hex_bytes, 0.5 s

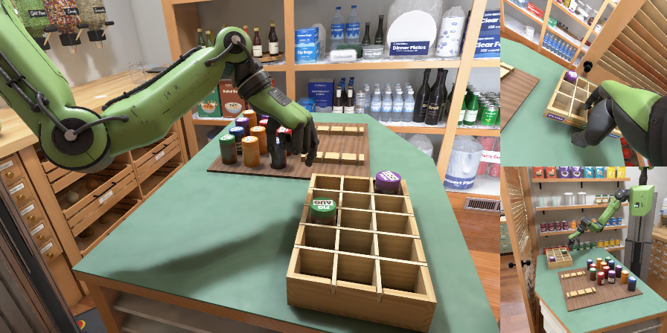R 59 264 537, 1 100 0, 86 0 -50, 35, tips 15 12 124, 15 81 126, 6 44 74, -10 41 66. Base. Camera 1293, -4 46 89, 100 8 0

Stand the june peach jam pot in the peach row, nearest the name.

AC44BE85D7F87FA35AA30800800800800800800800800800800800800800800800
